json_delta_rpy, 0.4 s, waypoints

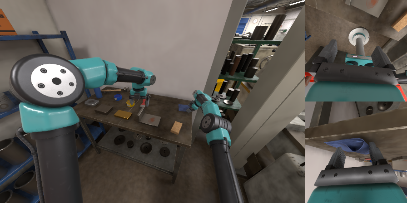R 903 -218 30, 31 48 -82, -94 31 -17, 66. L 588 185 270, 0 0 -100, 0 -100 0, 94. Camera 57 14 659, 81 13 -57, 16 -99 0

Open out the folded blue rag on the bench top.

{"right": {"position": {"x": 0.0, "y": 0.0, "z": -3.2}}}
